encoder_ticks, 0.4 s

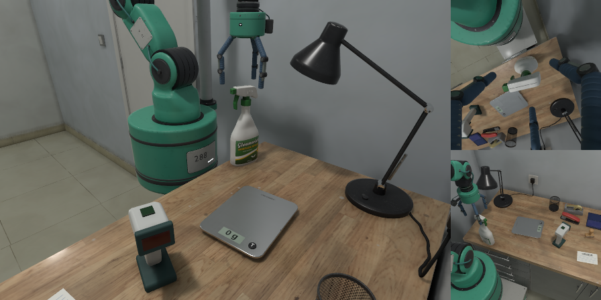R joints -11 -37 26 132 0 59 -5, 306 57 274, 0 0 -100, -28 96 0, 128. Torso joints 157. Camera 827 -610 466, -60 66 -45, 74 67 0
1918,1624,2343,3554,2051,2720,1989,128,157

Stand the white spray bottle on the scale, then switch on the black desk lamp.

1915,1630,2362,3565,2045,2682,1992,88,157
